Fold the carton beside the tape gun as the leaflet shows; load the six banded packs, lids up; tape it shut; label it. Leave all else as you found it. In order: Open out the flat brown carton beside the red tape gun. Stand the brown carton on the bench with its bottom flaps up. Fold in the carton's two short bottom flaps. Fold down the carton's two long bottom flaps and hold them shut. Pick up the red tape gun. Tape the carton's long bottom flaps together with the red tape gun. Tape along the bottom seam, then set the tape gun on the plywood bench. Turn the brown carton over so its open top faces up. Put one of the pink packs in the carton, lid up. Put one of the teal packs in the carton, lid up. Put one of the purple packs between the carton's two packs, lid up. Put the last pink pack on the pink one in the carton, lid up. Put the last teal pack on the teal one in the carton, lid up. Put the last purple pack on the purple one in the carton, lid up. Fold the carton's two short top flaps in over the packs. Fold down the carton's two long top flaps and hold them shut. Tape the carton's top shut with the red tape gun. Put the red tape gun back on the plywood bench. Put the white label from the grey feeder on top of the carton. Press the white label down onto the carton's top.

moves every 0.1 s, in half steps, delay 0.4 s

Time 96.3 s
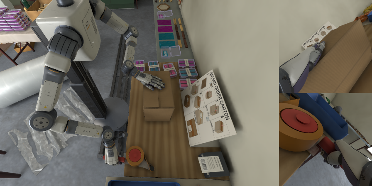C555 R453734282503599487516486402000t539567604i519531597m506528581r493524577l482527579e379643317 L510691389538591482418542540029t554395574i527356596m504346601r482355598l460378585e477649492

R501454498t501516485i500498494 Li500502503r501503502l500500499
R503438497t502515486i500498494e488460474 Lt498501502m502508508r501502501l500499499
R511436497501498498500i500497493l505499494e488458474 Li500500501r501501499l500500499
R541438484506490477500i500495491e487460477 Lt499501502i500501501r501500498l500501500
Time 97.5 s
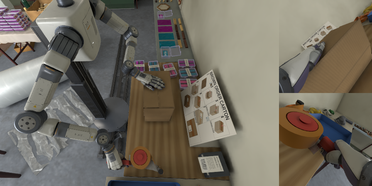C555 R472713275538593498529486405000t540571602i519531585m506530579r492524575l482525576e374632311 L510691389538591481418542540030t552395574i527355595m504346601r483354593l460377585e477649492

R546418493467462453500
R542426500456466459500 Lm503511511
R540436507452470464500 Li500504504m503511511
R539442513447476468500 Li500504505r500501501
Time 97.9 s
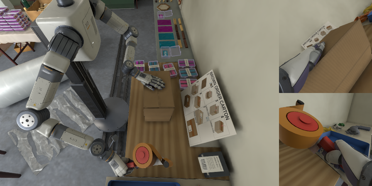C555 R485697271568573509543471415000t541571602i519531584m506530579r492524575l482525576e373641319 L510691389537591481418542540030t552395574i527355595m504345600r482353594l460377585e477649492

R541448517444480473500 Lm503511512
R541452519443482476500
R543456518441484478500 Lm503512512r500502502
R543458518438486481500e567530515 Lm503510510
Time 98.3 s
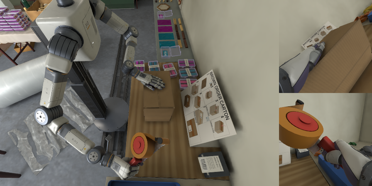C555 R494683271582556507548437439000t542571602i518532583m506530579r492524575l482525576e381656331 L511691389538591481418542540029t552395575i527356596m504346601r482354596l460377585e477649492

R545462518437488484500 Lr500502502
R544462516438488487500i499500498 Lt497500501m503511510r500502502
R545466511438488489500t501514486 Li500504505m503511511
R544466508439488491500i499500497 Lr500502503
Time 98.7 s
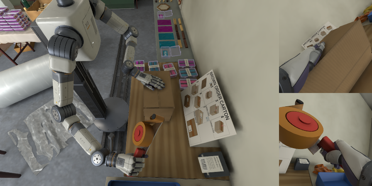C555 R501674274589545498542414470000t542571602i518532583m506530579r492524575l482525576e390662335 L511691389538591481418542540029t552395575i527356596m504346602r482354596l460377585e477649492

R544464508438486494500t501514486 Lt497499501m503511511
R544464508438486496500
R544464508438484496500i499500498 Li500505505
R545464511440482495500 Lt499501501
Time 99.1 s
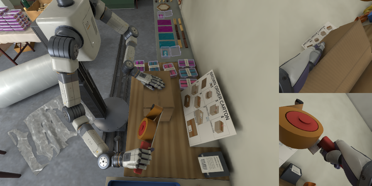C555 R510666277594531487533408519000t542571601i518532582m506530578r492524575l482525576e404664333 L511691389538591481418542540029t552395574i527356597m504346602r482355597l460377585e477649492

R547464517440480495500 Li500505504
R548464527440478495500 Lt500501501i500504504
R549466538440476495500e542470466 Lt497500502
R550468554444472494500 Li500504505m503512511
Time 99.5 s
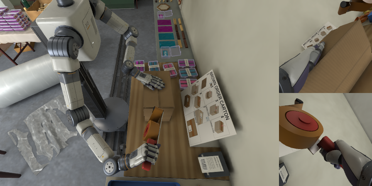C555 R518658278597521485525424560000t543571601i517533581m506530578r492524575l482525576e412659325 L511691389538591481419542540028t552395574i527356597m504346602r482355597l460377585e477649492

R550470570443468492500 Lt496500502i500504504
R551474585447466489500 Lt497500502r500502502
R546478591451466490500
R532486564469476495500 Lt497500502i500504504m503511511r500502501
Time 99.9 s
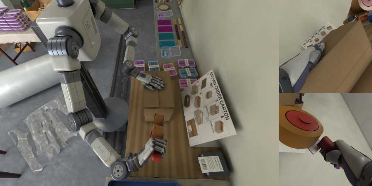C555 R527651284599511493512454588000t543571601i517533581m506530578r492524575l482525576e420654319 L511691389538591481419542539028t552395574i527357597m504347602r482355597l460377585e477649492

R513492529487488500500 Lt498501502i500504505
Li500505505
Li499504505
R501500498501500502500 Lr500501501
